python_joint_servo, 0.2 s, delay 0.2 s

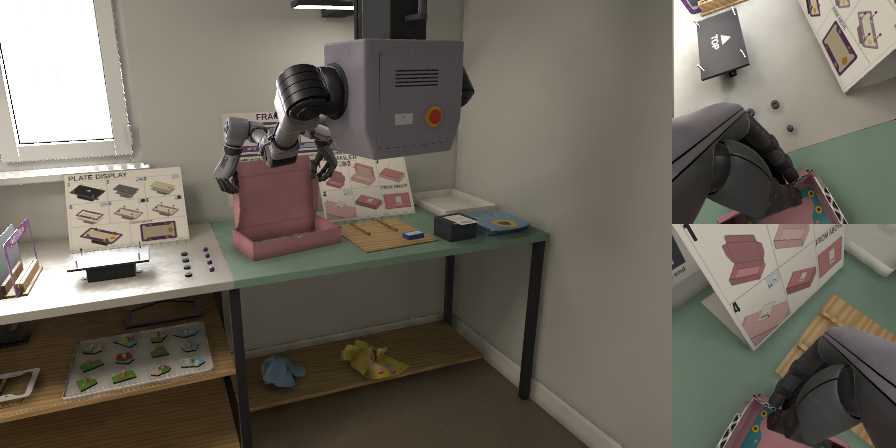R joints 55 -12 45 -17 -90 102, 708 -168 228, 22 47 -85, 4 -88 -47, 2, tips 14 36 125, 21 53 125, 5 55 125, -11 53 122, -29 50 109. L joints 55 -12 44 -17 -90 103, 708 167 228, 22 -47 -86, -4 -88 47, 2, tips 15 -37 125, 21 -53 125, 5 -55 125, -11 -52 122, -29 -50 110. Torso joints 589. Base. Camera -992 759 610, 82 -49 -29, -52 -86 -2
right.servo_j([0.959, -0.202, 0.787, -0.300, -1.575, 1.781])
right.gripper.move(0.002)
right.move_thumb(0.014, 0.036, 0.125)
right.move_index(0.021, 0.053, 0.125)
right.move_middle(0.005, 0.055, 0.125)
right.move_ring(-0.011, 0.053, 0.122)
right.move_little(-0.029, 0.050, 0.109)
left.servo_j([0.965, -0.206, 0.776, -0.304, -1.572, 1.791])
left.gripper.move(0.002)
left.move_thumb(0.015, -0.037, 0.125)
left.move_index(0.021, -0.053, 0.125)
left.move_middle(0.005, -0.055, 0.125)
left.move_ring(-0.011, -0.052, 0.122)
left.move_little(-0.029, -0.050, 0.110)
torso.move(0.589)
base.move(0.000, 0.000, 0.000)

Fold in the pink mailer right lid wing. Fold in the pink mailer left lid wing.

right.servo_j([0.995, -0.243, 0.703, -0.329, -1.610, 2.273])
right.gripper.move(0.001)
right.move_thumb(0.017, 0.050, 0.120)
right.move_index(0.021, 0.049, 0.124)
right.move_middle(0.005, 0.051, 0.124)
right.move_ring(-0.011, 0.050, 0.121)
right.move_little(-0.028, 0.051, 0.109)
left.servo_j([0.998, -0.246, 0.697, -0.330, -1.609, 2.277])
left.gripper.move(0.000)
left.move_thumb(0.017, -0.051, 0.120)
left.move_index(0.021, -0.051, 0.124)
left.move_middle(0.005, -0.051, 0.123)
left.move_ring(-0.011, -0.050, 0.121)
